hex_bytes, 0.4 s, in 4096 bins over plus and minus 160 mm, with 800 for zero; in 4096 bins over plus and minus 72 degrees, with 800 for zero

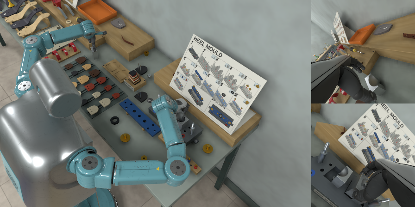R 104 1080 807, 6 100 5, 75 -8 65, 44, tips 15 16 124, 24 75 125, 6 75 125. L -384 1085 1335, 0 100 0, 35 0 -94, 72, tips 15 -3 125, 24 -90 126, 6 -90 126. Base. Camera 1176, 0 78 63, 100 1 0

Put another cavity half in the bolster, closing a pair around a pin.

7E380B8618018017F2B188008008008008008008008008008008008008008008003F8800800800800800800800800800800800800
